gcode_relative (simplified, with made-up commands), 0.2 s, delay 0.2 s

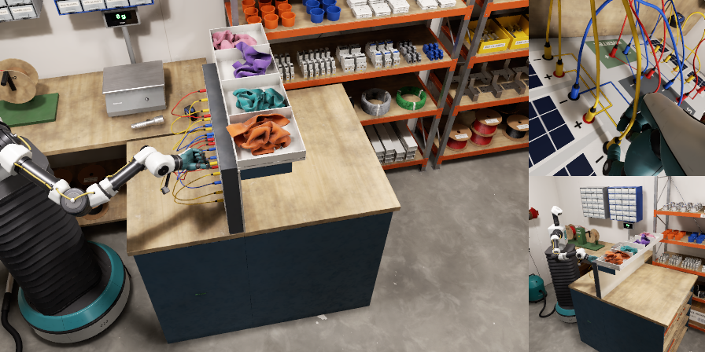R 563 -659 291, 75 -64 -18, 49 71 -50, 9, tips 18 29 106, 18 65 108, 7 43 74, -10 40 66, -21 39 60. Base. Camera -225 -1795 1691, 46 49 -73, 71 -71 -3

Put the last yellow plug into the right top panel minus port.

G91 G1 X0.0 Y0.0 Z0.0 A0.0 B0.0 C0.0 S0.3
M100 (index) -0.2 -4.1 0.1
